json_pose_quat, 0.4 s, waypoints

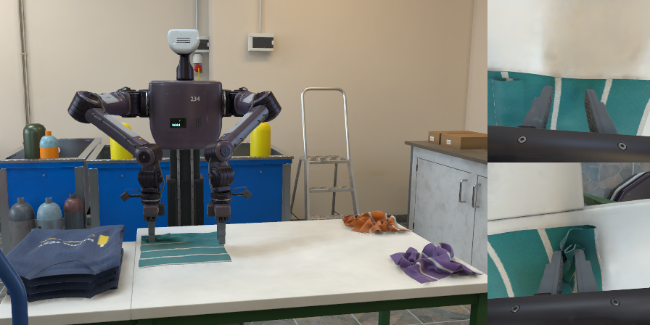R 453 -140 819, 0 0 -100, -100 1 0, 14. L 555 86 837, 0 0 -100, 100 -1 0, 39. Base. Camera 2176 -100 1349, -97 16 -16, 16 99 0
{"right": {"position": [0.453, -0.140, 0.819], "rotation": [0.000, 0.705, -0.709, 0.000], "gripper": 0.014}, "left": {"position": [0.555, 0.086, 0.837], "rotation": [0.002, 0.709, 0.705, -0.001], "gripper": 0.039}, "base": [0.000, 0.000, 0.000]}

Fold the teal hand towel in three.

{"right": {"position": [0.444, -0.139, 0.818], "rotation": [0.001, 0.705, -0.709, -0.001]}, "left": {"position": [0.559, 0.087, 0.837], "rotation": [0.000, 0.709, 0.705, -0.001]}}
